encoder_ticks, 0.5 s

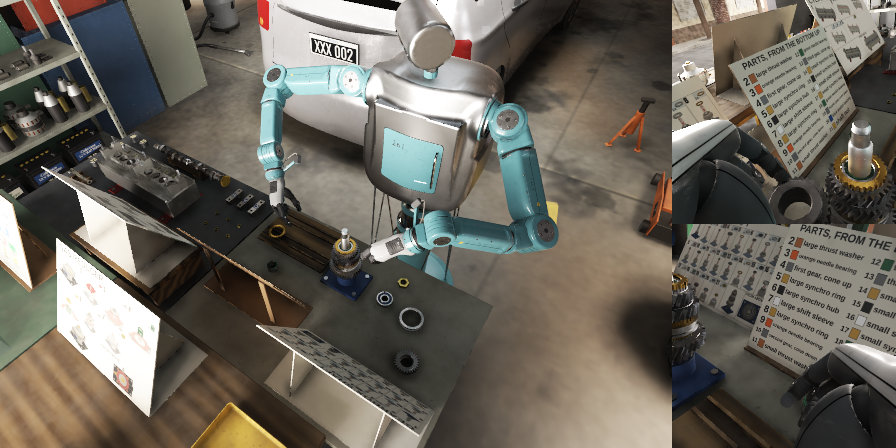R joints 34 80 -58 114 92 -24 14, 402 -280 131, -12 48 -87, 97 24 0, 40, tips 15 9 124, 15 85 126, 6 43 74. L joints 51 38 -44 108 71 -67 29, 468 75 233, -26 -42 -87, -85 52 0, 32, tips 17 -15 124, 18 -79 125, 6 -45 63. Torso joints 348. Base. Camera 1075 396 1105, -54 -40 -74, -56 83 -4
2438,2963,1386,3341,3097,1777,2204,40,15,9,124,15,85,126,6,43,74,2628,2478,1544,3275,2861,1286,2377,32,17,-15,124,18,-79,125,6,-45,63,348,0,0,2048

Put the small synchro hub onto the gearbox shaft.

2437,2963,1386,3341,3097,1778,2205,40,15,9,125,15,85,126,6,43,74,2737,2324,1491,3282,2770,1203,2550,17,22,-56,111,21,-38,111,6,-45,63,348,0,0,2048
